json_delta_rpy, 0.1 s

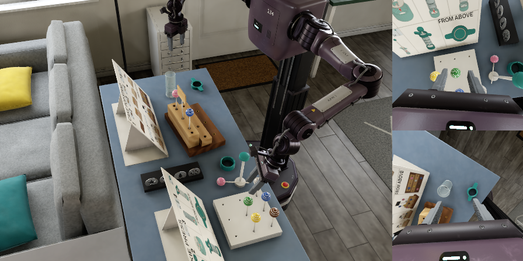R 406 -288 273, 0 0 -100, -93 -36 0, 70. L 527 521 200, 45 -11 -89, -44 -89 -12, 46. Base. Camera 1083 1094 1257, -35 -61 -71, -87 49 2

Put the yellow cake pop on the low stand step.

{"right": {"position": {"x": 0.0, "y": 0.4, "z": 0.1}}, "left": {"position": {"x": 0.5, "y": 20.6, "z": -6.9}, "rotation": {"roll": -1.4, "pitch": 0.4, "yaw": 2.0}}}
